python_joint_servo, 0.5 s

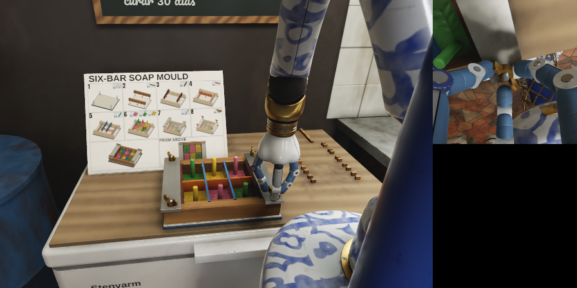R joints -75 22 -60 141 38 32 120, 326 103 941, 0 0 -100, -71 -70 0, 25, tips 0 -21 146, 18 10 146, -17 9 146. Torso joints 585. Base. Camera -184 301 1336, 88 -11 -46, -12 -99 1
arm.servo_j([-1.317, 0.389, -1.040, 2.466, 0.656, 0.566, 2.103])
arm.gripper.move(0.025)
arm.move_thumb(0.000, -0.021, 0.146)
arm.move_index(0.018, 0.010, 0.146)
arm.move_middle(-0.017, 0.009, 0.146)
torso.move(0.585)
base.move(0.000, 0.000, 0.000)

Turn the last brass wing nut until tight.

arm.servo_j([-1.585, 0.290, -1.327, 2.394, 0.432, 0.718, 2.292])
arm.gripper.move(0.051)
arm.move_thumb(0.000, -0.035, 0.146)
arm.move_index(0.030, 0.017, 0.147)
arm.move_middle(-0.031, 0.018, 0.147)
torso.move(0.586)
